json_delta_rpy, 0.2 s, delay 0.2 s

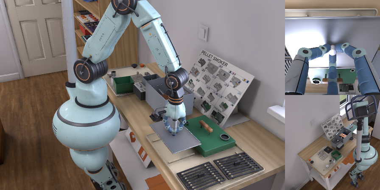R 248 -341 100, 1 0 -100, 51 86 0, 11, tips 0 -13 146, 12 7 146, -12 7 146. Base. Camera -236 -1088 786, 36 79 -50, 91 -41 -1

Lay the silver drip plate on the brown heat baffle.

{"arm": {"position": {"x": 5.3, "y": 33.0, "z": 32.4}, "grip": 0.14}}
